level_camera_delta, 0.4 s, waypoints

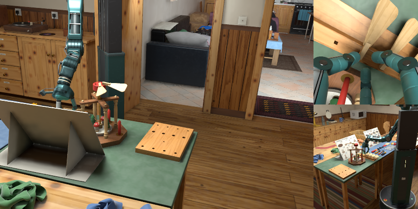R -414 650 1376, 0 100 0, 28 0 96, 23, tips 0 -19 153, 17 10 153, -18 10 153. Base. Camera 1502, 2 38 92, 100 -5 0

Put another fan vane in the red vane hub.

R500532499500499500501i500500500m501500500 B500500500
